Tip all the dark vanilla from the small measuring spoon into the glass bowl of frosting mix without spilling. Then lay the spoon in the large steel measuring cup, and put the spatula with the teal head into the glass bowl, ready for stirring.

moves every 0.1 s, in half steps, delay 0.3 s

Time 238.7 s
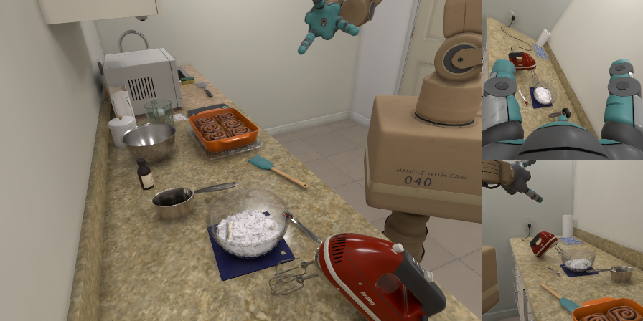C531 R558525461474507404405481525133t500420620i570540620m430540620e638459464

hold
R500504500
R500518500e500518500
R500534500e502536498
R500546500e500546500
R500552500e494546506
R500550500e494544504
R500542500e500542500
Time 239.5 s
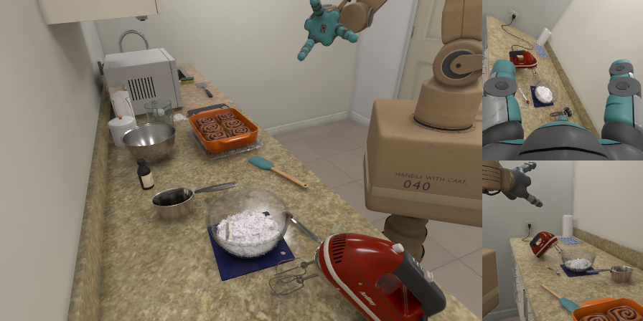C531 R558532461474507404405481525133t500420620i570540620m430540620e638466465

R502540500e502542498
R502538500e502542498
R500530500e510540494
Re508524494
hold
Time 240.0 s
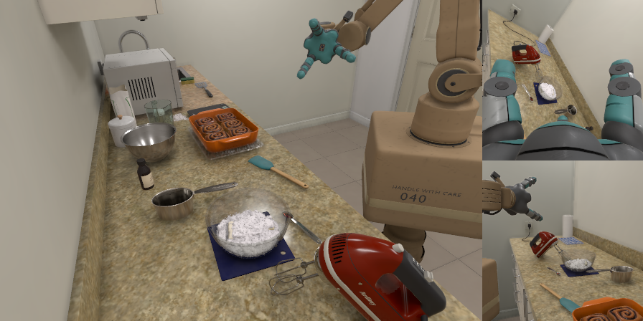C531 R558544461474507404405481525133t500420620i570540620m430540620e637477465

hold
hold
hold
hold
hold
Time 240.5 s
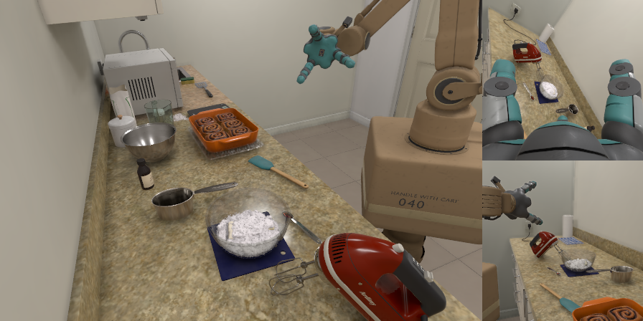C531 R558546461474507404405481525133t500420620i570540620m430540620e638480464

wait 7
R498506494504500500500t500501500i499499500m501499500
R496510488510502500500t500505500i496498500m504498500
R492516480518504502500t500508500i493496500m507496500
R490522472524506502500t500510500i491495500m509495500
R487528464530506502500t500511499i491495499m509495499
R485532460534508505500t500511499i491495499m509495499
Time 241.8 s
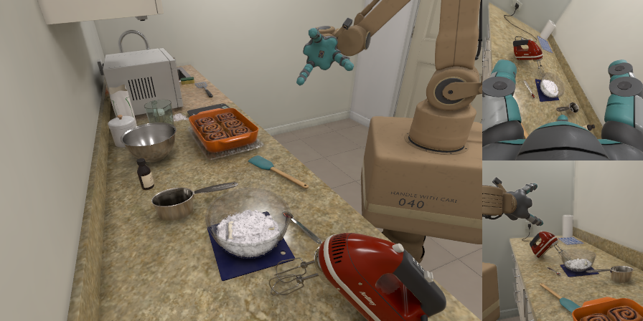C531 R557548458472514405405478524131t500424620i565538620m435538620e640480462

R485536456536508505500t500511499i491495499m509495499
R487536456536508503500t500511500i491495500m509495500
R487534456536508503500t500511500i490494500m510494500
R487534456538508505500t500512500i489494500m511494500
R487536456538508505500t500512498i490494499m510494499
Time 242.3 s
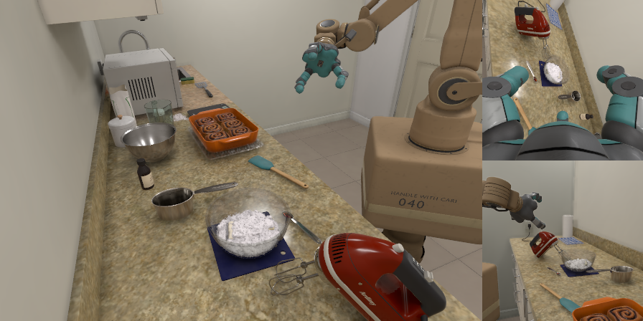C531 R553557447466541415408469522100t500440619i552530619m448530619e650479455

R485538456536506505500t500512496i490494497m510494497
R485540454534506505500t500511494i490494494m510494494
R487542452536506505500t500511492i490494492m510494492
R489544450536506505500t500511494i490494493m510494493
R489546450534506505500t500511496i490494495m510494495
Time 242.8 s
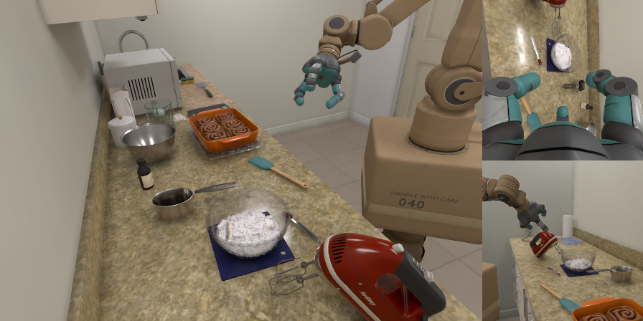C531 R549568435460565435410459515067t500458616i538522617m462522617e659479453

R487548448534504505500t500501499i497499499m503499499
R487550446532504504500t500506496i492495494m508495494
R489554444530502504500t500503499i500500499m500500499
R491556444528502504500t500503500i498499500m502499500
R491558446524500504500t500501499i497499499m503499499
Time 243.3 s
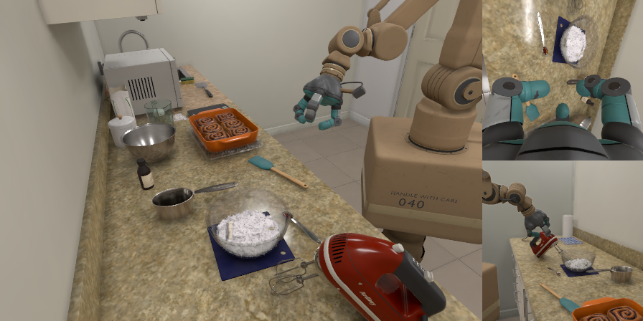C531 R545581421454580461412452504043t500468610i528516610m472516610e654479454

R491562448522498502500t500505497i491495495m509495495
R491564448518498500500t500500501i499499500m501499500
R491564448516498500500t500502500i498499499m502499499
R491566452512496500500t500498502i503502503m497502503
R489568454510494500500
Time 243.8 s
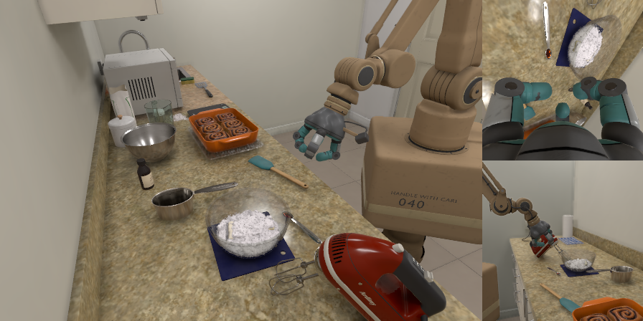C531 R542598407452585479414449493030t500474607i521512607m478512607e634481446

R485570456510494500500
R483568460508496500500
R481564466506496500500
R478558474506496500500
R480548482506496500500
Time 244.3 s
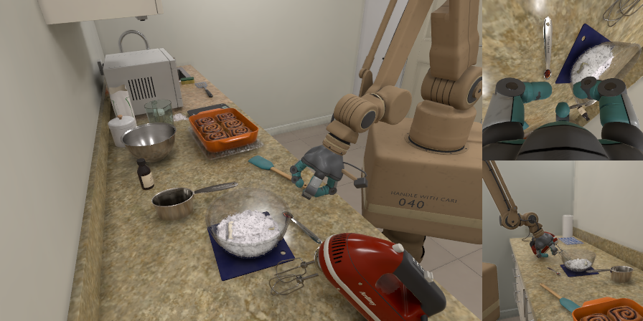C531 R539616394451586486415449485035t500472609i524514609m476514609e613491430

R486532490
R490520496502500500500
R494512498502500500500
R496506498
hold
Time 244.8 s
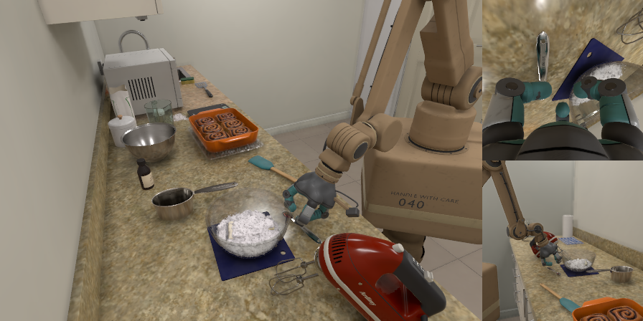C531 R534628390451586488416450481036t500472609i524514610m476514610e602500423

hold
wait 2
R498500500
R494500500
R490502500
R486502498
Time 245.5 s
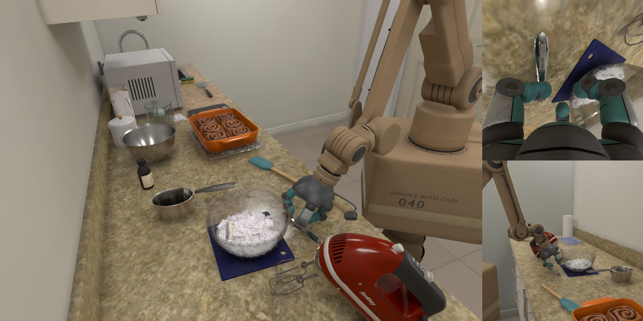C531 R533629390451586488416450480036t500472609i524514610m476514610e601501422

R484502498
R484502498
R484502496
R484500496
R484500496
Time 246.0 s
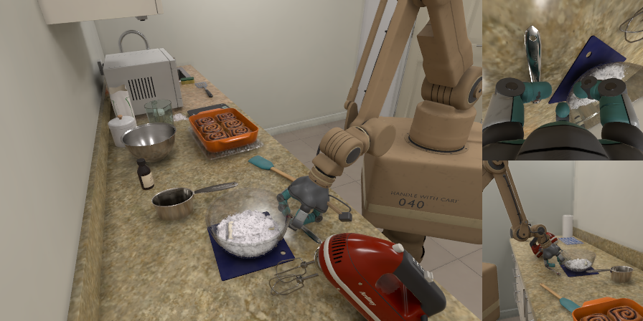C531 R530630389451587488416450480036t500472609i524514610m476514610e600503422

R482500496
R482500496
R484500496
R490500498
R492500498
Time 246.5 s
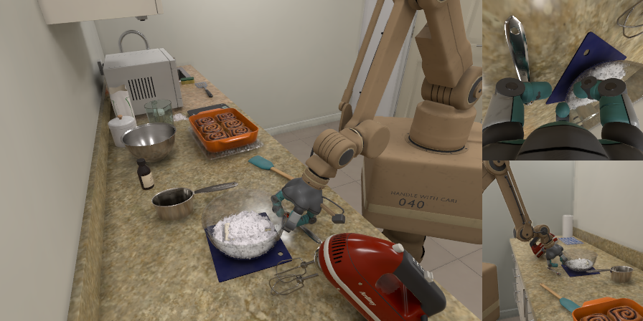C531 R526630388451586489416450481036t500472609i524514610m476514609e598504422

hold
hold
hold
R496500500m499501501
R492500500
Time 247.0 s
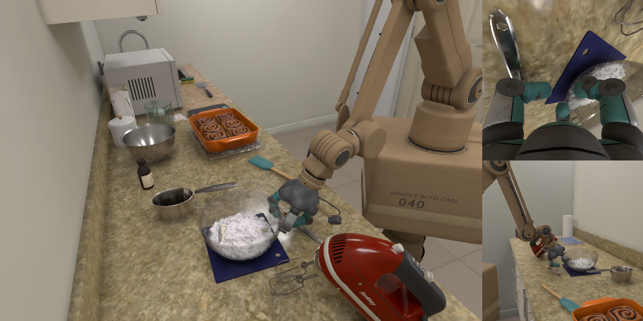C531 R524630388451586488416450480036t500472609i524514610m476514609e598504422

R490500498
R492500498
R498500500
R502500502i501501500
R506498502
R510498502502498498500
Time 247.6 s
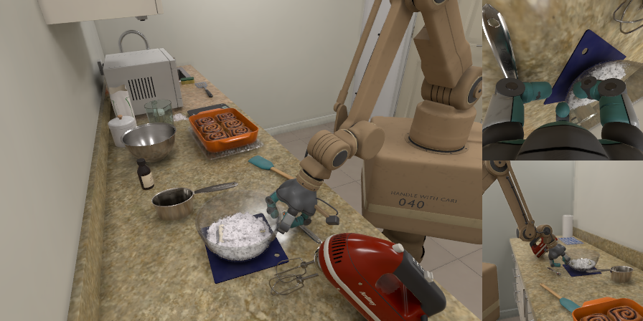C531 R523630387451586488416450480036t500472609i524514609m475514610e597504422

R516498502504494492500
R522500502508492486500m500500499
R526500502512488480500i499500500
R526500500512484474500
R524500500514482472500
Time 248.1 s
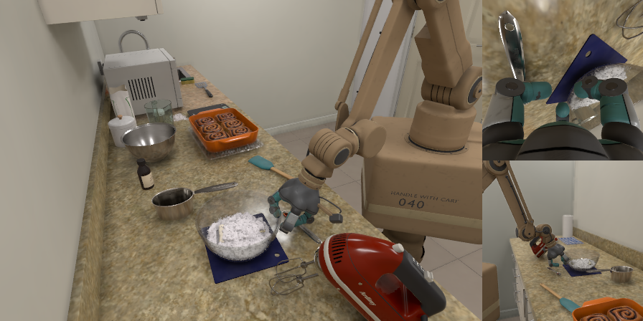C531 R526630388456589490414455476037t500472609i525515609m475514610e599503422

R520502500514484472500
R522502498514484472500
R522504500514484474500
R520504500514484476500
R518504500512486478500
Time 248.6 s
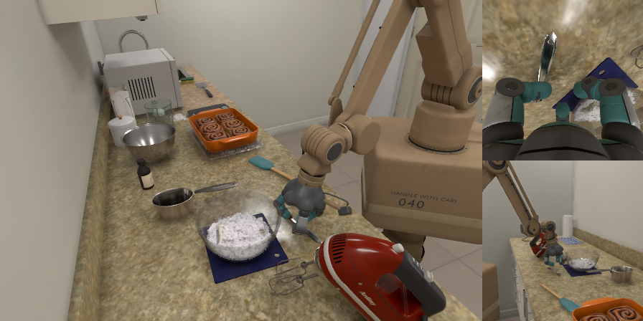C531 R533630388481598497411481458036t500472609i525514609m475514609e599503423

R514502500508490484500
R508502500506494490500
R504500500
R502500500500500498500
hold
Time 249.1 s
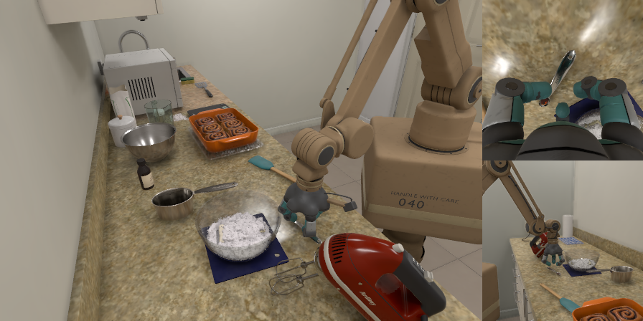C531 R537631388497600505415500448036t500472609i525514609m475514609e598505421

hold
R500504502
R498512502
R498520502
R498524502
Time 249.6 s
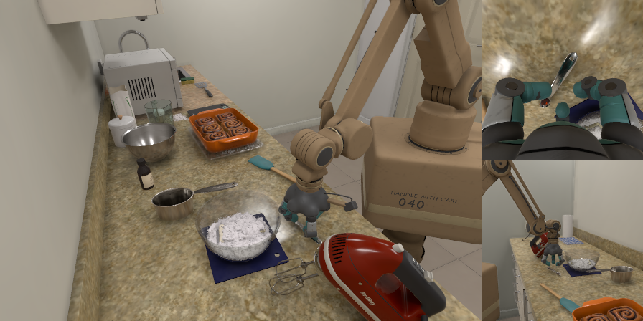C531 R537632388498600505415501447036t500472609i525514609m475514609e597505421

R500524500
R500520500
R500516500
R500510502
hold
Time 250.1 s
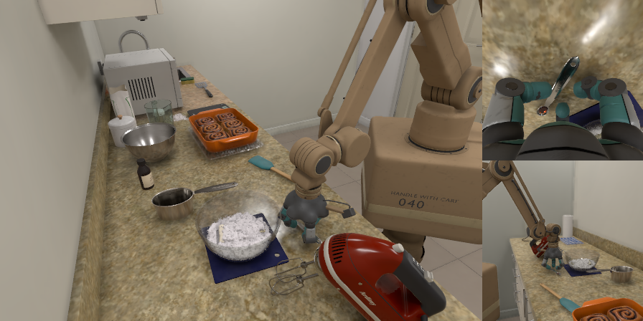C531 R537637388498600505415501447036t500472609i525514609m475514609e594509419

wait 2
Rt500503500i497498500m503499500
Rt500505500i496498500m504498500
Ri496498500
Rt500505500i496497500m504498500
Rt500505500i495497500m504498500
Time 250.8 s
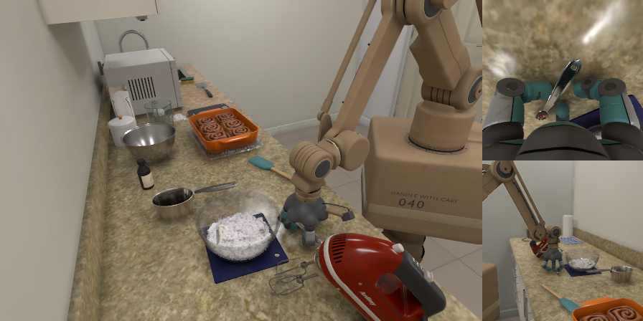C531 R537639388498600505415501447033t500474609i523513610m477514609e593510419

Rt500505500i495497502m504498500
Rt500505500i494497502m505497502
Rt500499500i494497501m505497503
Rt500499500m503498501
Ri495497499m499500498
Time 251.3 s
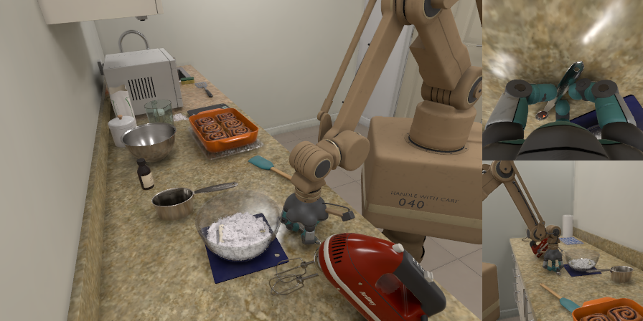C531 R537639388498600505415501447020t500481610i518510611m481511610e593510419

hold
Ri497498499
Ri496498498
hold
Ri496498498
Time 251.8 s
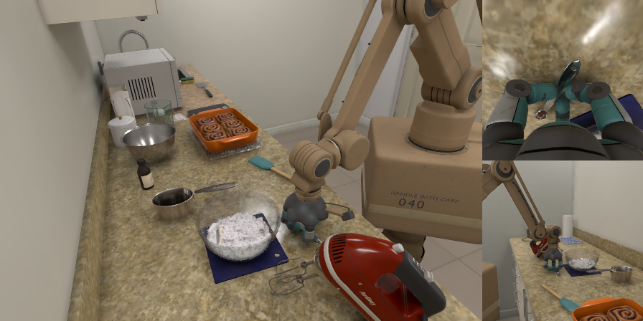C531 R537638388498600505415501447017t500479610i513508612m483510609e593510419

hold
Ri496498498
hold
hold
Ri496498497
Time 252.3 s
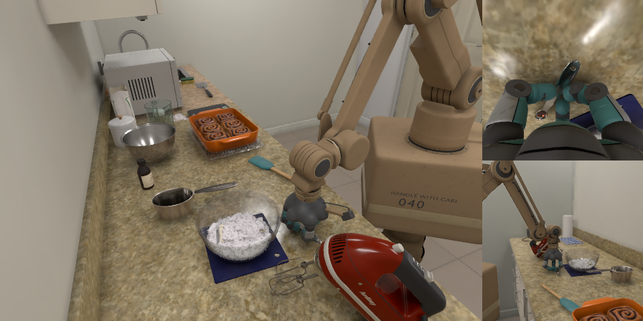C531 R537638388498600505415501447016t500479610i511506611m482510609e593510419

Rt500502498i497499497m502499498
Rt500504498i496498496m504498498
hold
R500502500t500503498
Rm501499499
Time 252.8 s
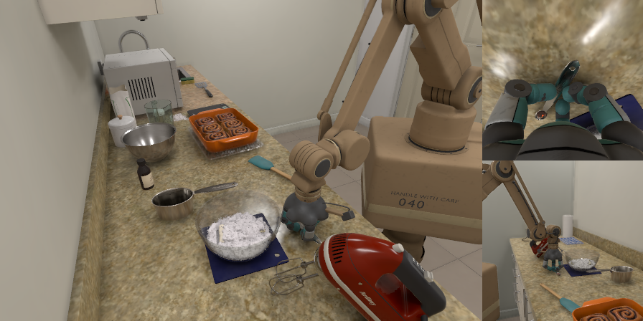C531 R537638388498600505415501447014t500479609i510506610m483510608e593510419

hold
hold
hold
hold
R500500500
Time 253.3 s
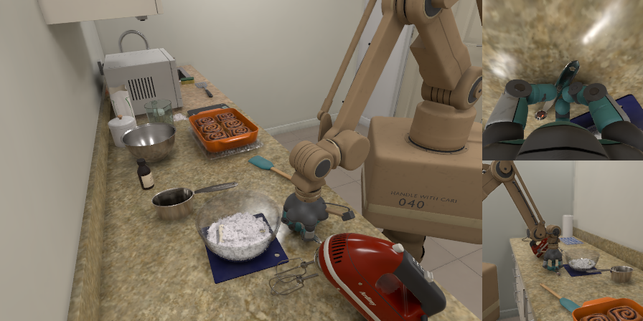C531 R537638388498600505415501447012t500480609i510506610m486508607e593510419

hold
hold
hold
hold
hold
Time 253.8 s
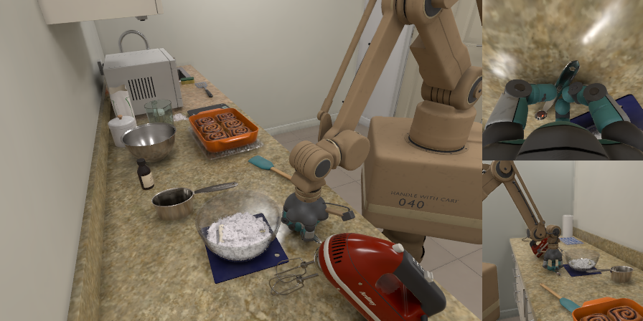C531 R537638388498600505415501447012t500480609i510506610m486508607e593510419

R500498502
R502494502
R502488500
R504482500502498498500
R504472500
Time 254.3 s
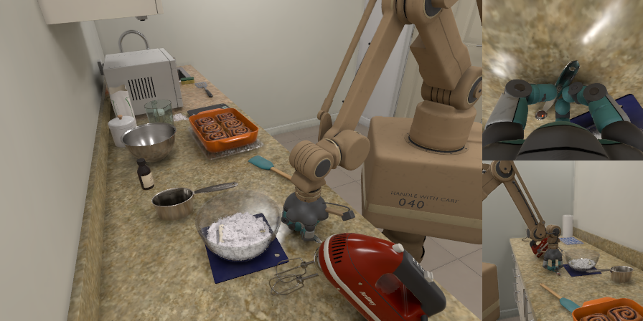C531 R537638388498600505415501447012t500480609i510506610m486508607e594510419

R502464498502498496500
R498452498502498494500
R490442496502500494500
R482434494502504496500
R474432490502508498500
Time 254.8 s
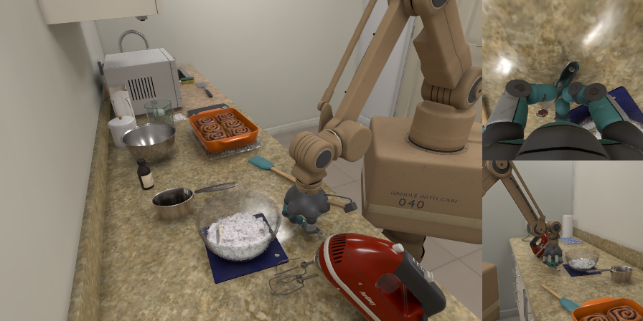C531 R537630388501600507416505446011t500480609i510506610m486508607e597505421

R460436483502514498500
R448442479502516500500
R438450475502518502500
R432460471500522502500
R426474467500524504500
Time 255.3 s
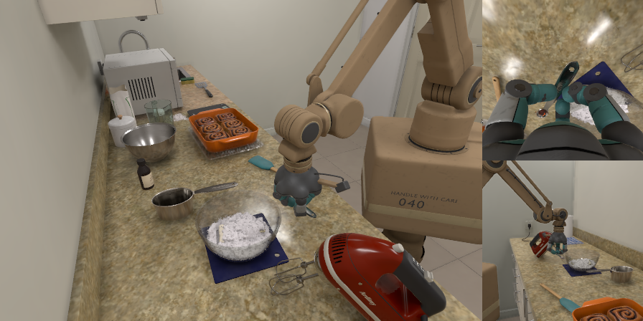C531 R529612384505600509412508454011t500480609i510506610m486508607e601501424

R423484463500524504500
R425492461498524504500
R429500461496524506500
R439506461496524504500
R449512461498522502500
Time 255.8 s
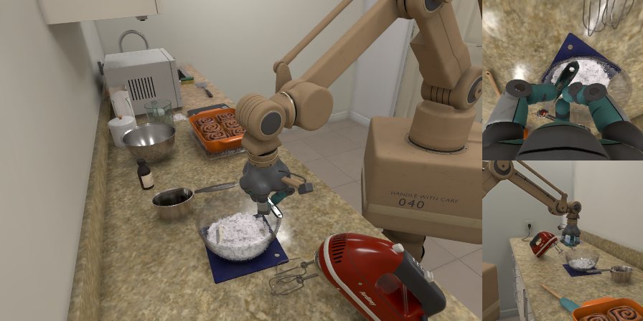C531 R509605375505600508404507474011t500480609i510506610m486508607e592510420

R461516465498518500500
R470518472498514500500
R480516480498510500500
R488514486500506498500
R494510492
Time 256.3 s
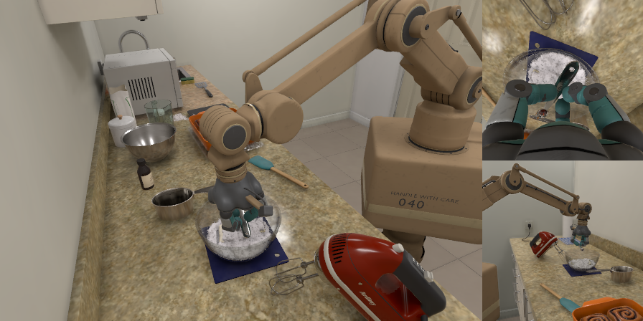C531 R496608366505600505400505492011t500480609i510506610m486508607e583525415

R498504496
R500500498502500500500
R502500500
hold
hold
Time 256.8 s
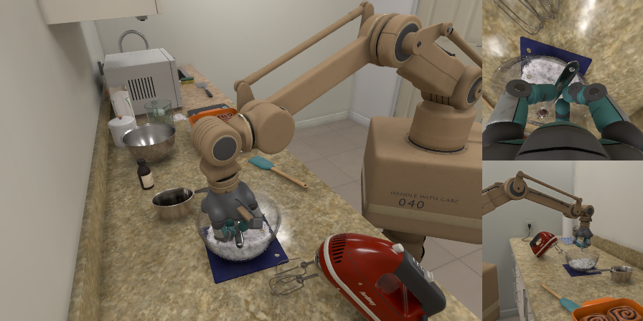C531 R494611364506600506400507495011t500480609i510506610m486508607e581530413

hold
hold
hold
hold
hold
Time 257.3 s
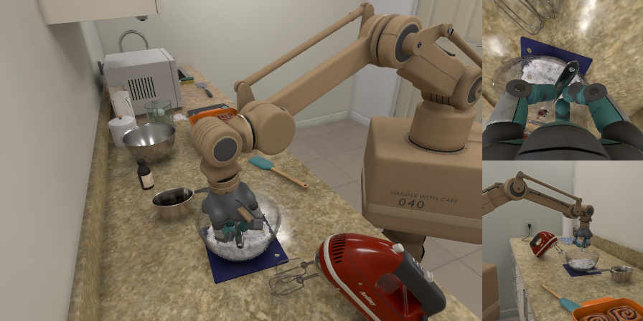C531 R494611364506600506400507495011t500480609i510506610m486508607e581530413

hold
hold
hold
hold
hold
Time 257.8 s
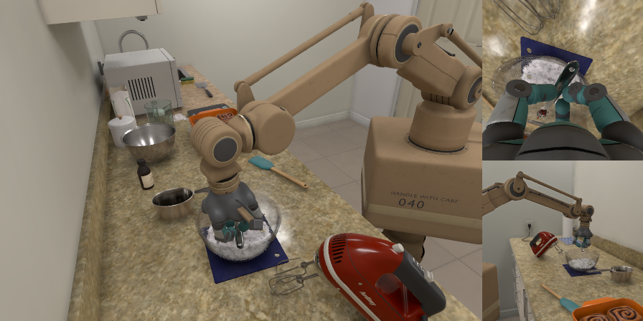C531 R494611364506600506400507495011t500480609i510506610m486508607e581530413

hold
hold
hold
hold
hold
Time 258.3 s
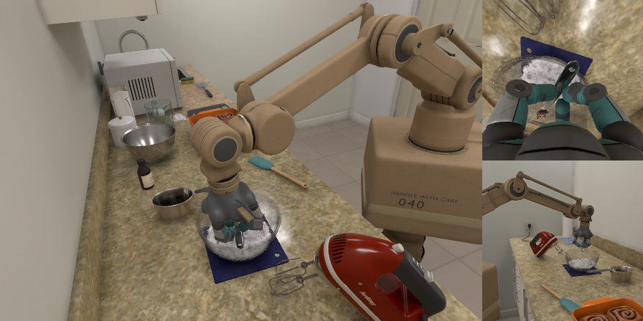C531 R494611364506600506400507495011t500480609i510506610m486508607e581530413

hold
hold
hold
hold
R500502500494500500500
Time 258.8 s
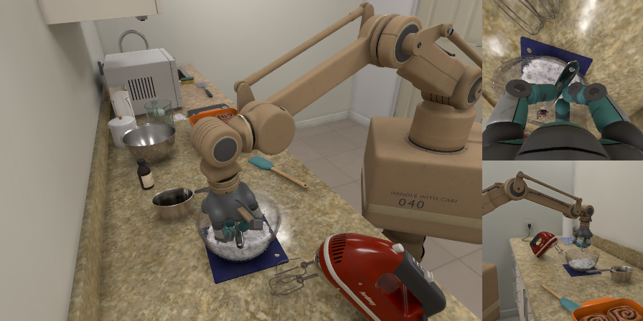C531 R494611364506600506400507495011t500480609i510506610m486508607e581530413

R500504500488500500500
R500506502482500498500
R500506504476500498500
R500506504468500498500
R500504504464500497500
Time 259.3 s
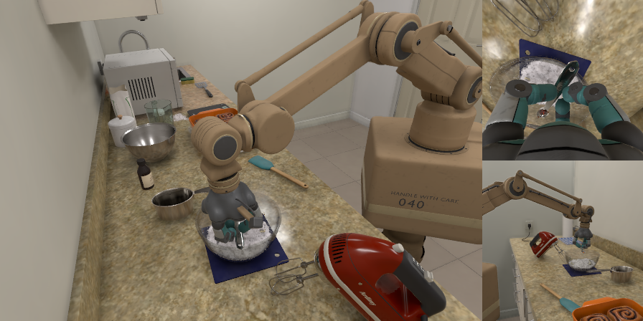C531 R494612364507600498400507495011t500480609i510506610m486508607e581528415

R500502506464500497500
R500498508464500497500
R500494508462500495500
R500492508462500495500
R500492510464500497500
